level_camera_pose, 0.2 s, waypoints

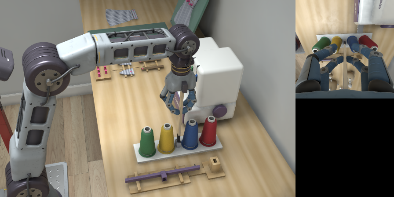R 98 764 819, 1 100 -1, 98 -1 20, 35, tips 18 -26 147, 18 25 146, -18 9 144, -18 -9 144. Camera 944, 0 66 75, 100 1 0
R525691455501600499598499520035t500500500i500500500m500500500r500500500

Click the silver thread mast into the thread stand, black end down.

R524691455500600499598500521036t500499500m500483492r500517493
